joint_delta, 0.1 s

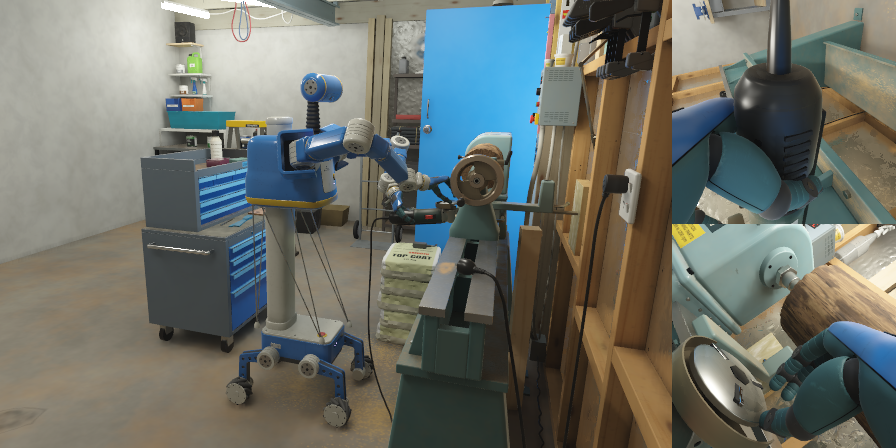R joints 100 53 -112 108 -20 -37 121, 660 -5 1018, 62 27 -74, 52 56 64, 20, tips 13 27 125, 21 62 125, 4 62 125. L joints 76 59 -99 132 -1 -45 24, 501 28 906, 81 1 -58, 3 100 6, 36, tips 29 -26 123, 20 -76 126, 10 -79 124. Torso joints 585. Base. Camera 837 -1998 1373, -31 92 -24, 95 32 1

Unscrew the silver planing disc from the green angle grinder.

R496494503488498505502483t502506499i500500500m500500500 L494500508486479491500485t492463484i500512499m495518496 T501 B500500500
